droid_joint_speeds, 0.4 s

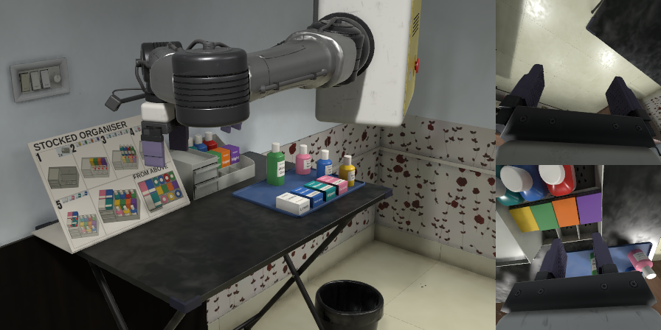R joints 67 67 -92 89 75 -62 49, 508 -483 925, 13 -5 -99, -38 -93 -1, 40. L joints 98 81 -101 138 89 -87 57, 331 342 1109, 0 0 -100, 0 -100 0, 94. Torso joints 436. Base. Camera -176 1343 1467, 31 -89 -33, -95 -32 -1

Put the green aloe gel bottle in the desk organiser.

[-0.18, 0.48, -0.02, 0.86, -0.35, 0.04, 0.51, 0.57, 0.00, 0.00, 0.00, 0.00, 0.00, 0.00, 0.00, 0.00, 0.000, 0.000, 0.000, 0.000]
